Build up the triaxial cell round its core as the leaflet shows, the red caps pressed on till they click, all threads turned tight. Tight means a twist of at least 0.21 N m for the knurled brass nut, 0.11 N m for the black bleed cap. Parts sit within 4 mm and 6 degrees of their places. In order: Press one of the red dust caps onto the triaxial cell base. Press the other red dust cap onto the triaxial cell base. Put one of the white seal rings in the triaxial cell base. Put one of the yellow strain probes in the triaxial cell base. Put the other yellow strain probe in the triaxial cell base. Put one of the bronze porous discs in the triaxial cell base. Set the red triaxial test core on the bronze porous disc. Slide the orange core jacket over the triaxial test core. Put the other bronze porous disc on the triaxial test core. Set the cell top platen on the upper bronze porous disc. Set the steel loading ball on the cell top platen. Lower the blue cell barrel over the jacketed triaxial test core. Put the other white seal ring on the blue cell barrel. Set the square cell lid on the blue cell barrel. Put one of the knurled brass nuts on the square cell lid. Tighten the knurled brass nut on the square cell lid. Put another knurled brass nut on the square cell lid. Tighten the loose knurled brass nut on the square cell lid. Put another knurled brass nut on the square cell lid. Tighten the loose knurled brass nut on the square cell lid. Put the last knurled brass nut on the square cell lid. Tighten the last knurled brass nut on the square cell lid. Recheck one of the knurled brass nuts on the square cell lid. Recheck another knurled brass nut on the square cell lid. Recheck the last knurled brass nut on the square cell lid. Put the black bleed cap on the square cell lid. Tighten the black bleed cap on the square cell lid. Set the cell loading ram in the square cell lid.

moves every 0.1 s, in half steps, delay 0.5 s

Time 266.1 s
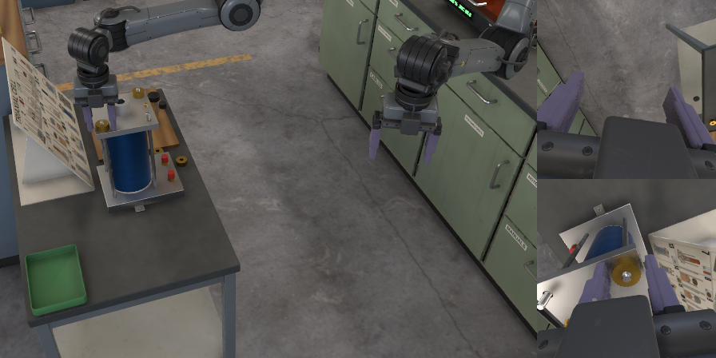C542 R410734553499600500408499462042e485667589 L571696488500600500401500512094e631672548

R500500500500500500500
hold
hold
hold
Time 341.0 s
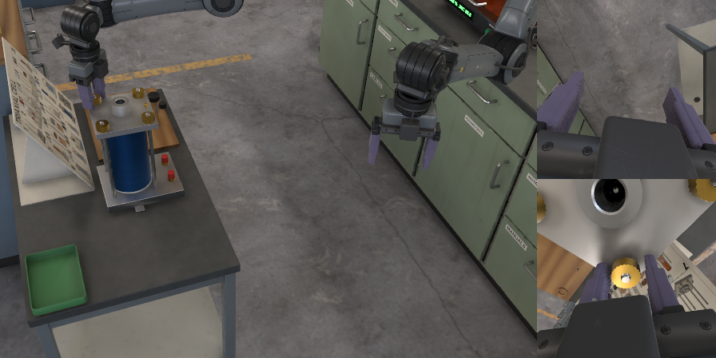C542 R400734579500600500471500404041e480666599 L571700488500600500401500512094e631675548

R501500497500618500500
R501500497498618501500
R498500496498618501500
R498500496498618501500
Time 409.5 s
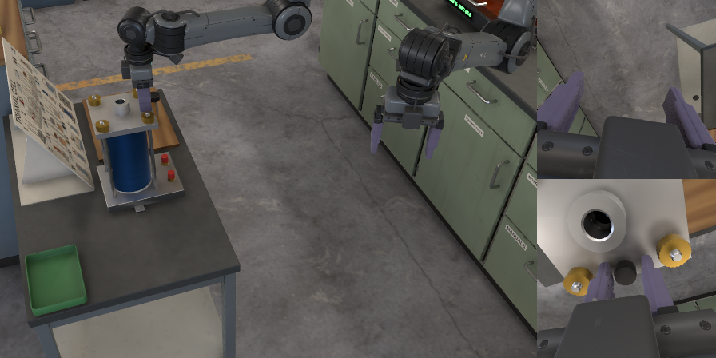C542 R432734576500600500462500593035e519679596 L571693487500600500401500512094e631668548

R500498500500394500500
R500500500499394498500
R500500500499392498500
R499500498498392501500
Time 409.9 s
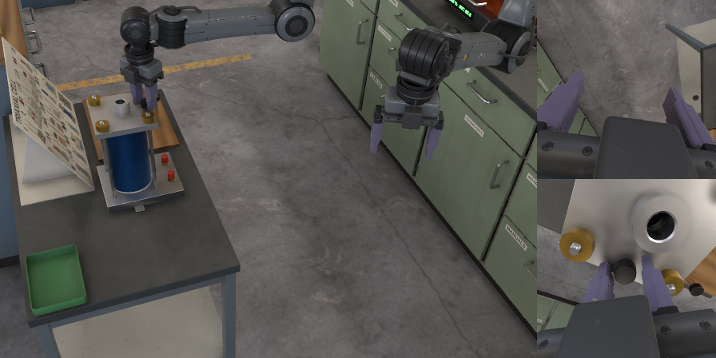C542 R432734577500600500406500534035e521679595 L571693487500600500401500512094e631668548

R500500500498392501500
R500500500500392500500
R498498501500394500500
R500500500500394500500
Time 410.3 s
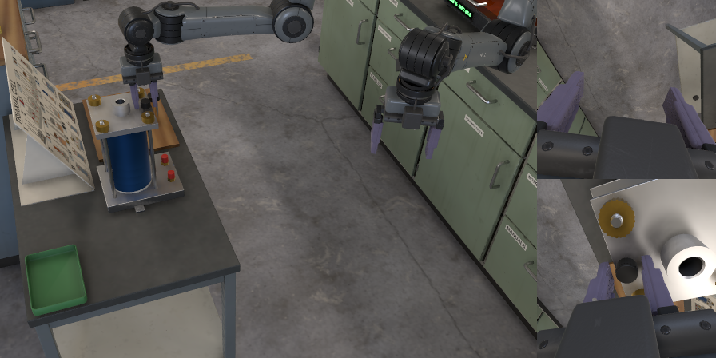C542 R432734577501600500407501463035e520679593 L571693487500600500401500512094e631668548

R500500500500392500500
R500500500499398498485
R500500500499424498500e489496494
R500500500500460500500
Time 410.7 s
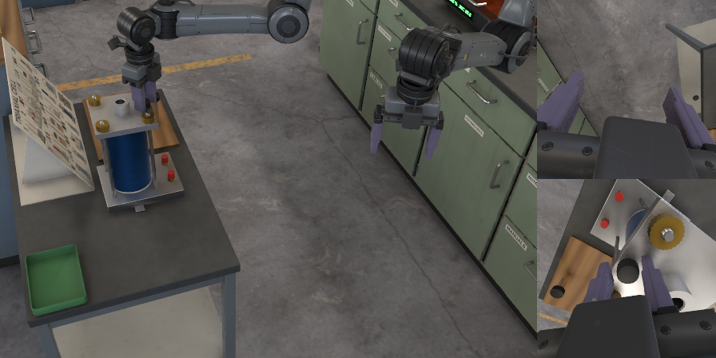C542 R432733576500600500474500403035e517678591 L571693487500600500401500512094e631668548

R502500499500524500500
R500500500500580500500
R499500503500606500500
R499500503500610500500
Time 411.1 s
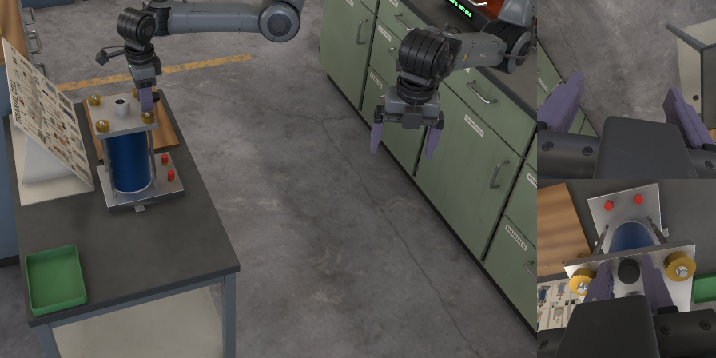C542 R432733576500600500545500411035e513677590 L571693487500600500401500512094e631668548

R499500503502608499500
R499500503503608501495
R499500503503608501500
R499500503502608499500
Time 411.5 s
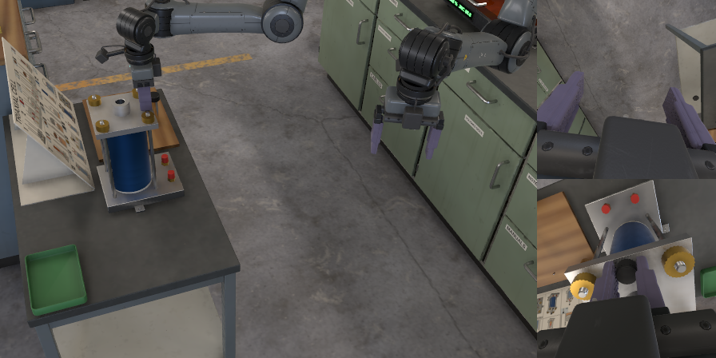C542 R432734576501600500513500401024e515678590 L571693487500600500401500511094e631668548

R499500503500608500500
R499500503502608499500
R499500503502608499500
R499500503500608500500
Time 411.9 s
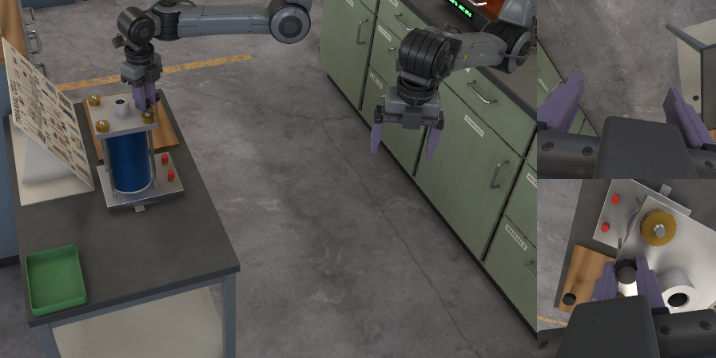C542 R432734576500600500427500432024e519679592 L571693487500600500401500512094e631668548

R499500503500606500500
R499500503502606499500
R499500503502608499500
R499500503502608499500
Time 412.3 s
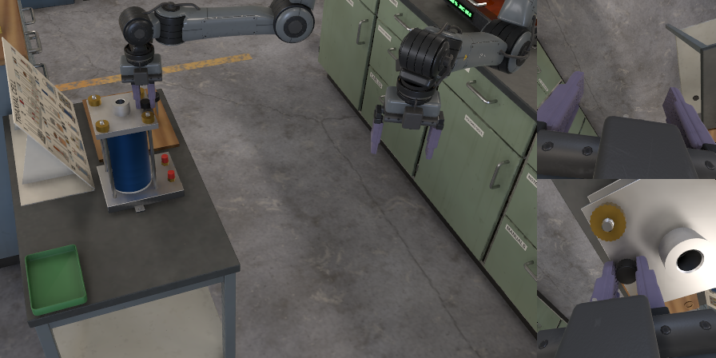C542 R432734576500600500400500508024e521679594 L571693487500600500401500512094e631668548

R499500503502608499500
R497500503503608501500
R497500503503608501500
R497500503502608499500
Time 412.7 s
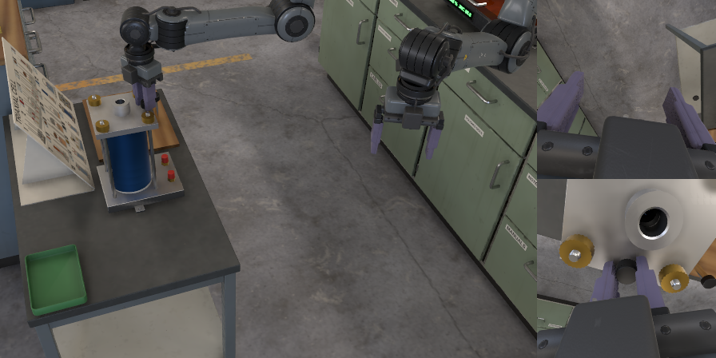C542 R432734576501600500439501579024e520679595 L571693487500600500401500512094e631668548

R497500503500608500500
R497500503503602501511
R497500503503576501500
R497500503500548500500
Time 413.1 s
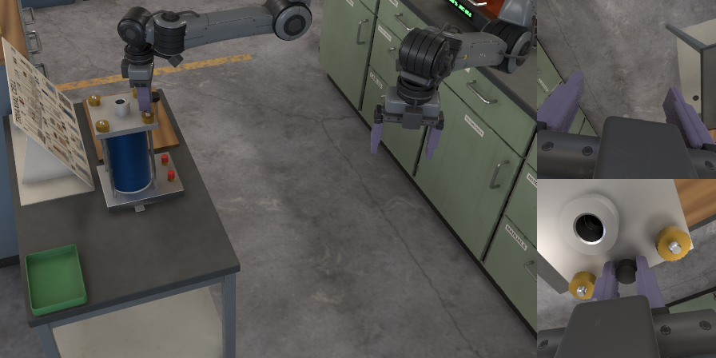C542 R432734576500600500517500599024e517679596 L571693487500600500401500512094e631668548

R499500503500522500500
R501500497500506500500
hold
hold
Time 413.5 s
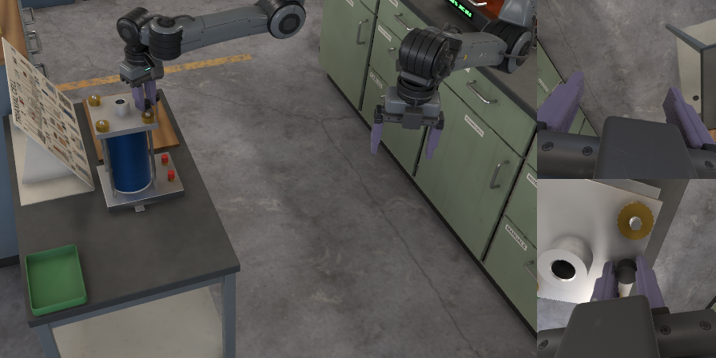C542 R432734576500600500578500562028e514678596 L571693487500600500401500512094e631668548

hold
hold
R500500500500452500500
R500500500500406500500
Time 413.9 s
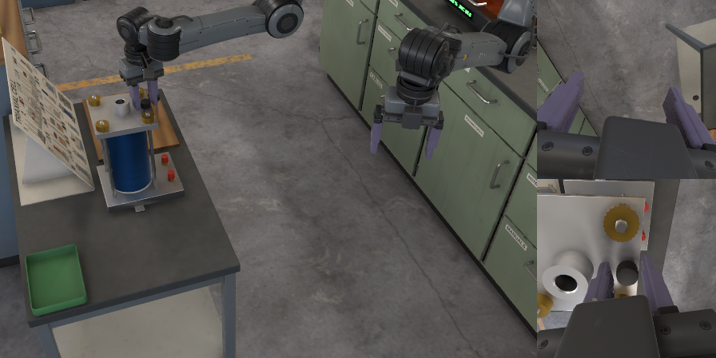C542 R432734576500600500585500553035e513678596 L571693487500600500401500512094e631668548

R501500502500394500500
R500500500500394500500
R500500500500392500500
R500500500500392500500
R500500500498392501500
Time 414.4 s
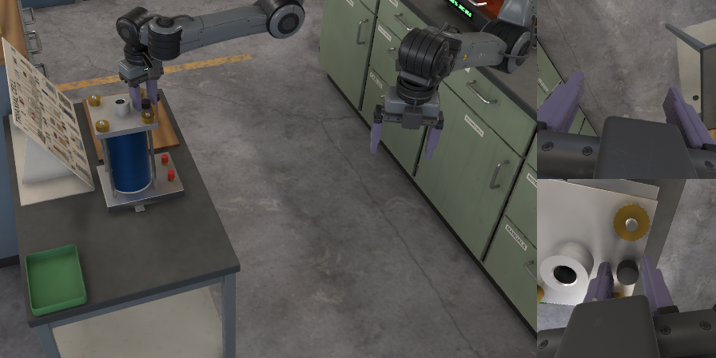C542 R432734576500600500568500573035e514678596 L571693487500600500401500512094e631668548

R500500500498392501500
R500500500500394500500
R500500500500394500500
R500498500500392500500
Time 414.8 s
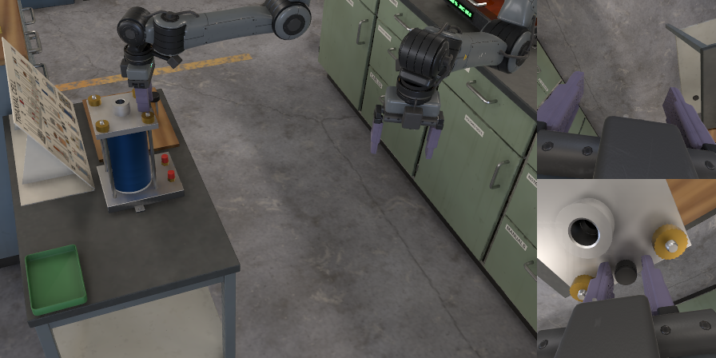C542 R432734576500600501482499598035e519679596 L571693487500600500401500512094e631668548

R500500500500392500500
R500500500499392498500
R500500500499394498500
R497498499498394501500
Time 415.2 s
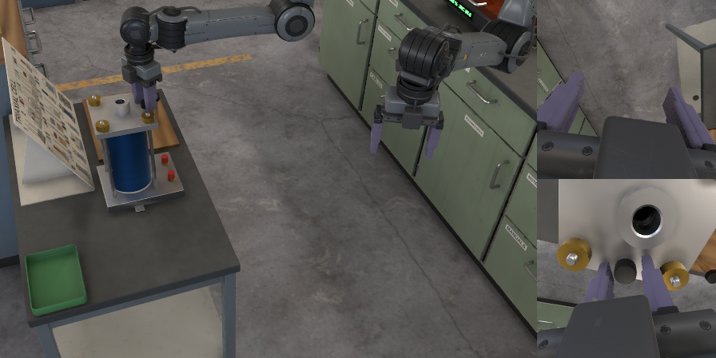C542 R432734577500600500415500553035e521679595 L571693487500600500401500512094e631668548

R500500500498392501500
R500500500500392500500
R500500500500392500500e492498497
R500500500500392500500
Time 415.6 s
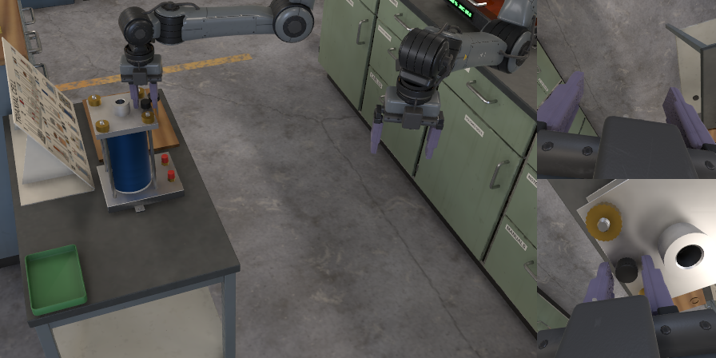C542 R432734577501600500401501483035e520679594 L571693487500600500401500512094e631668548

R500500500499392498500
R498498501499392498500
R500498500500398500485
R502500499500424500500
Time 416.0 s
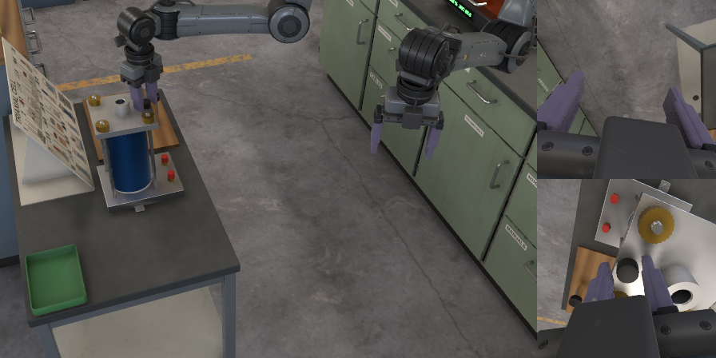C542 R432733577500600500455500411035e518679592 L571693487500600500401500512094e631668548

R500502500499462498500
R500500500500524500500
R500500500500580500500
R499500503501606502500
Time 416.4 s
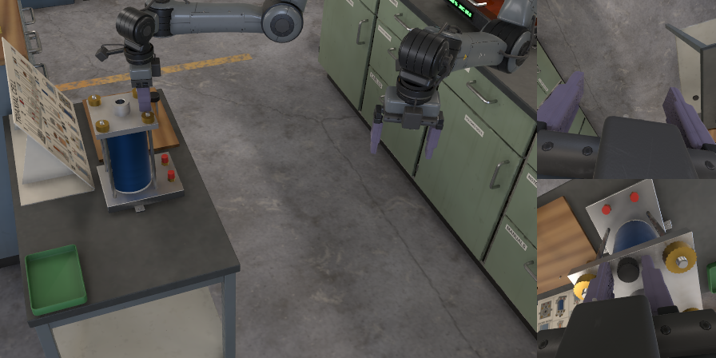C542 R432733577500600500526500403035e515678590 L571693487500600500401500512094e631668548

R499500503500610500500
R499500503500610500494
R499500503502610499500
R499500503503608501500
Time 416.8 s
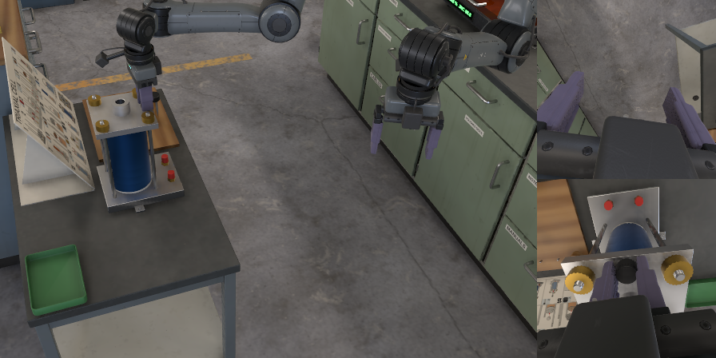C542 R432734576501600500523500403024e514678590 L571693487500600500401500511094e631668548

R499500503503606501500
R499500503500608500500
R499500503500608500500
R499500503502606499500
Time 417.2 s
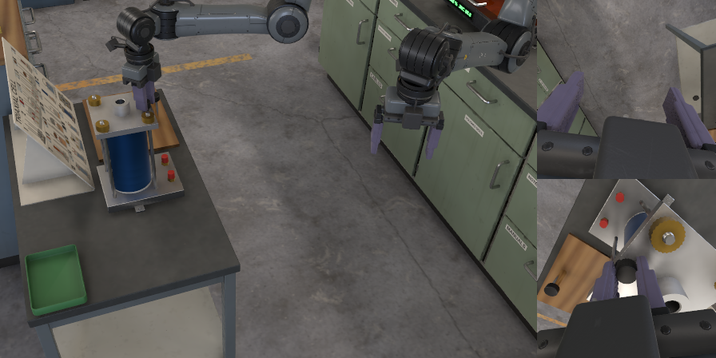C542 R432734576501600500442500418024e518679591 L571693487500600500401500511094e631668548

R499500503502608499500
R499500503502608499500
R499500503500608500500
R499500503500608500500
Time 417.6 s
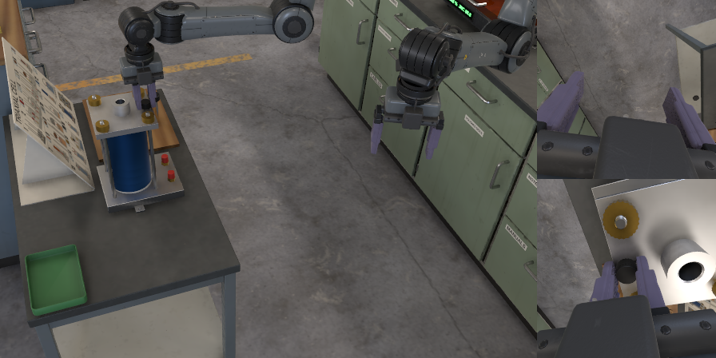C542 R432734576500600500403500477024e520679593 L571693487500600500401500512094e631668548

R499500503502606499500
R499500503502608499500
R497500503502608499500
R497500503502608499500
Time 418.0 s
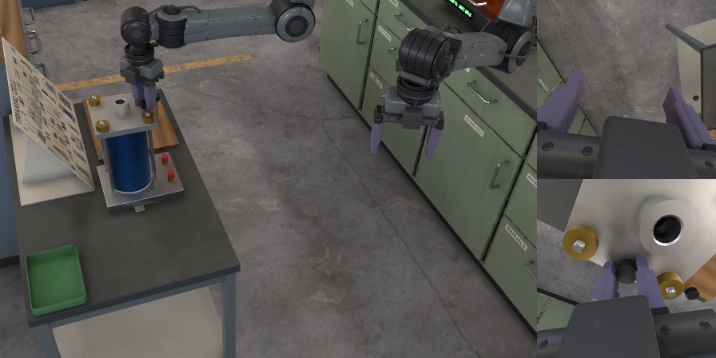C542 R432734576500600500417501556024e521679595 L571693487500600500401500512094e631668548

R497500503503608501500
R497500503503608501500
R497500503501602502511e472494501
R497500503500576500500
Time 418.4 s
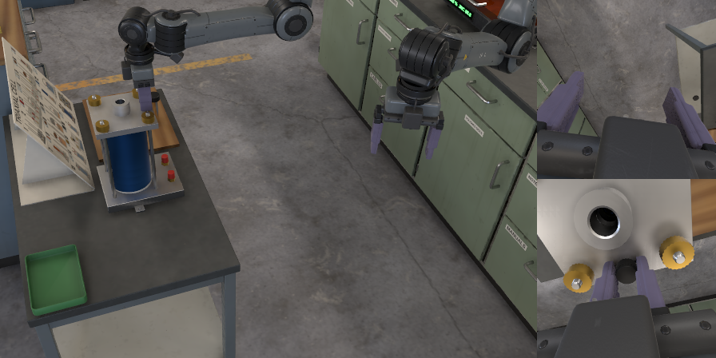C542 R432734576501600500496500600024e518679596 L571693487500600500401500512094e631668548

R497500503502548499500
R497500503503522501500
hold
R501500497500500500500
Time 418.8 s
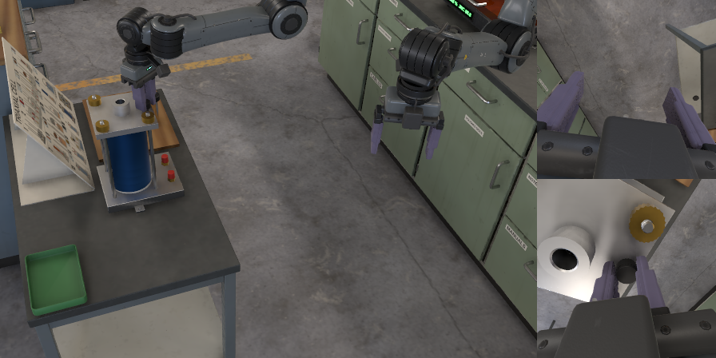C542 R432734576500600500570500571024e514678596 L571693487500600500401500512094e631668548

hold
hold
hold
R500500500500452500500
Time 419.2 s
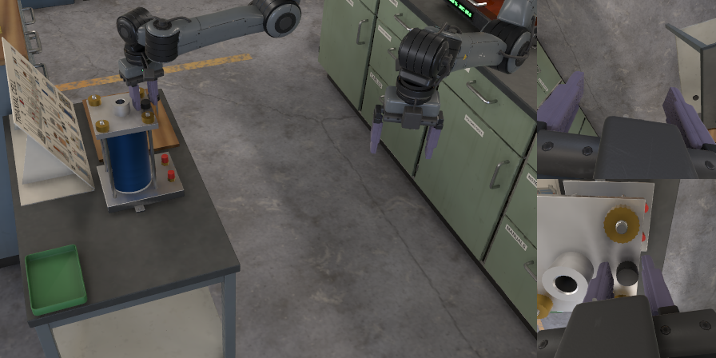C542 R432734577500600500584500554035e512677596 L571693488500600500401500512094e631668548

R500500500500406500500
R503500501499394498500
R500500500499394498500
R500500500498392501500
R502500499498392501500
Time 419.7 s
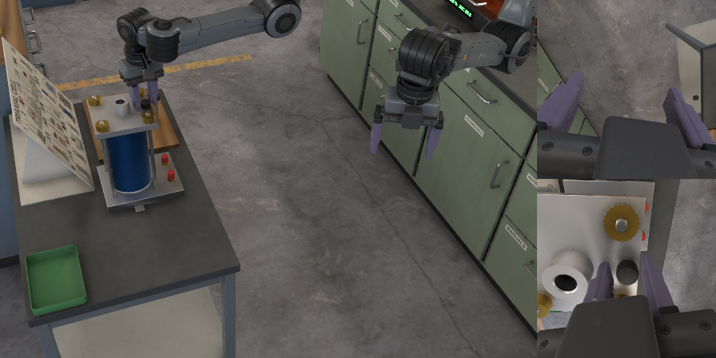C542 R432734576500600500582500558035e513678596 L571693487500600500401500512094e631668548

R500500500500392500500
R498500501500392500500
R500500500498392501500
R502500499498394501500
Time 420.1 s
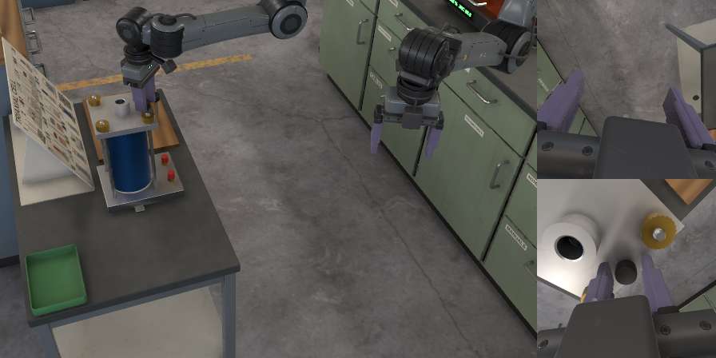C542 R432734577501600500513500599035e517679596 L571693487500600500401500512094e631668548

R500500500500394500500
R498498501500392500500
R500498500500392500500
R500500500500392500500
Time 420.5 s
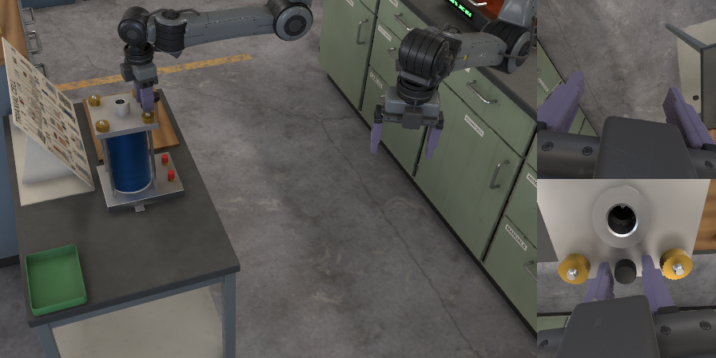C542 R432734577501600500435500576035e520679595 L571693487500600500401500512094e631668548

R500500500500392500500
R500500500498394501500
R500500500497394499500
R500500500499392498500
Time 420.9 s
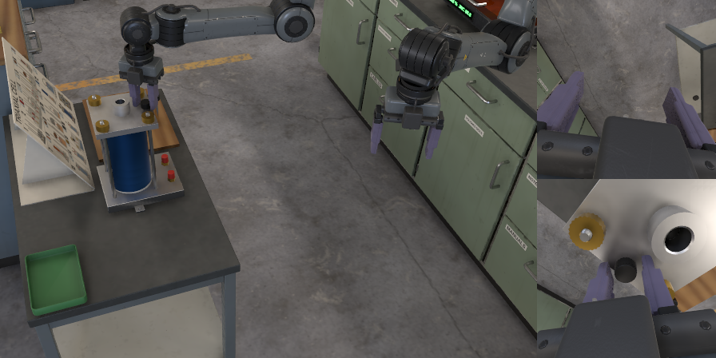C542 R432733577500600500400500504035e521679594 L571693487500600500401500512094e631668548

R499500498500392500500
R500500500500394500500
R500500500500394500500
R500500500500398500477
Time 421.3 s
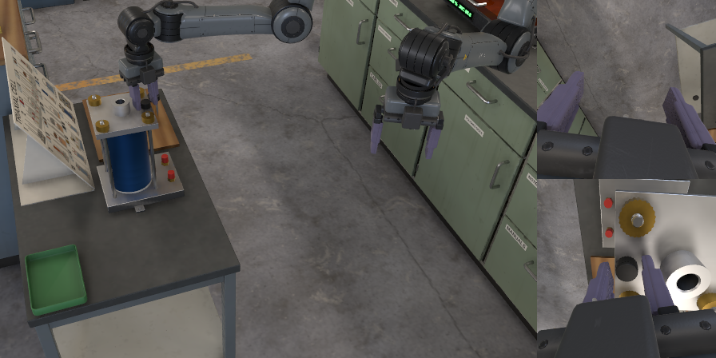C542 R432734577500600500430500429035e519679592 L571693487500600500401500512094e631668548

R500500500500422500500
R500500500499452498500
R500500500499478498500
hold
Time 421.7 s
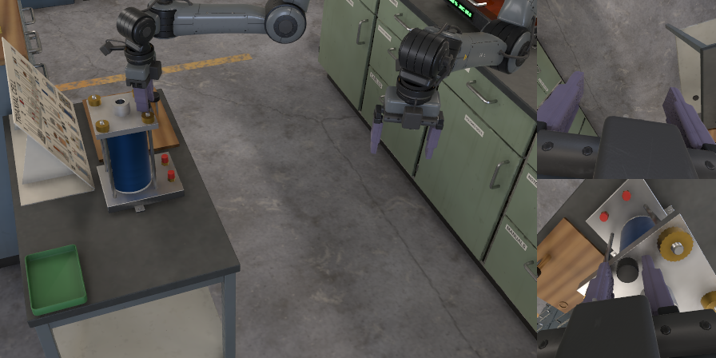C542 R432734576500600500505500400035e515678590 L571693487500600500401500512094e631668548

hold
hold
hold
R499500503500548500500
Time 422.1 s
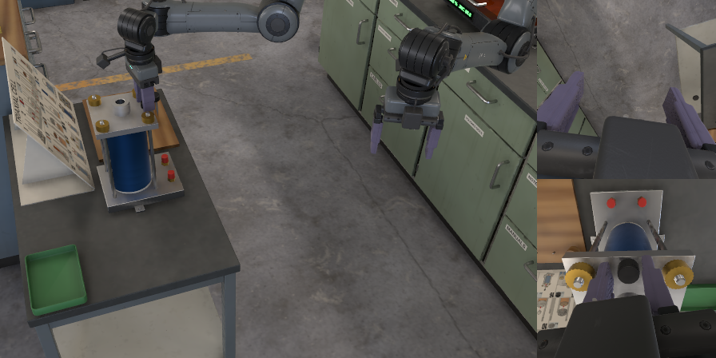C542 R432734576500600500554500416025e512677589 L571693487500600500401500512094e631668548

R499500503500592500500
R499500503501606502500
R499500503503608501500
R499500503502608499500
R499500503500608500500
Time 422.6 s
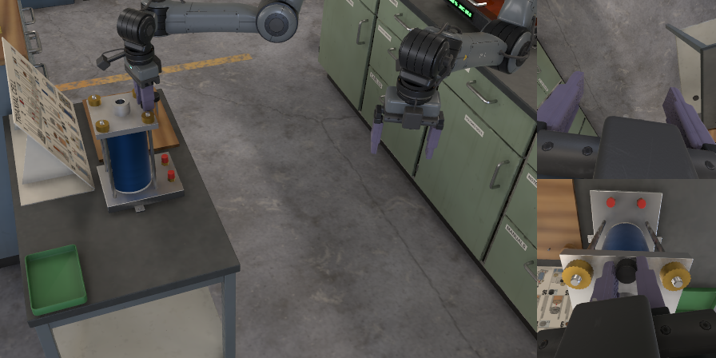C542 R432734576501600500555500416024e512677589 L571693487500600500401500512094e631668548

R499500503502606499500
R499500503502606499500
R499500503502606499500
R499500503502602499500
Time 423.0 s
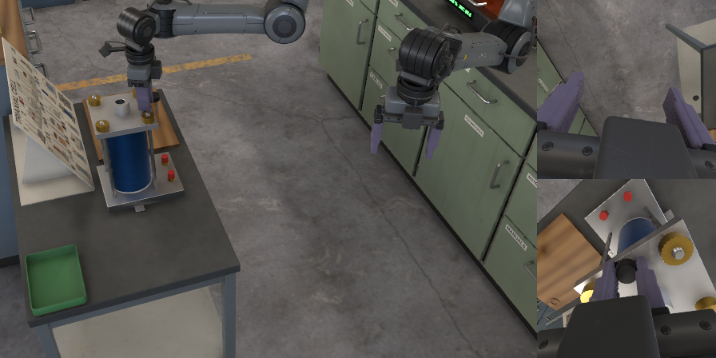C542 R432734576500600500472500404024e517679591 L571693487500600500401500512094e631668548

R499500503502588499500
R499500503502572499500
R499498503502564499500
R499498503502562499500
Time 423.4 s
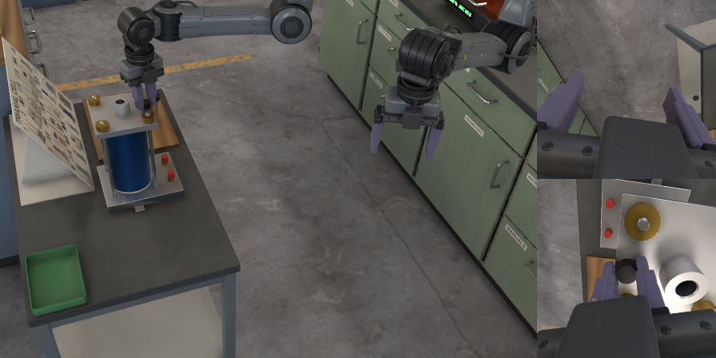C542 R432734576500600500411500455024e520679593 L571693487500600500401500512094e631668548

R499500503502564499500
R499500503500560500500
R499500503500546500500
R500500500500484500500
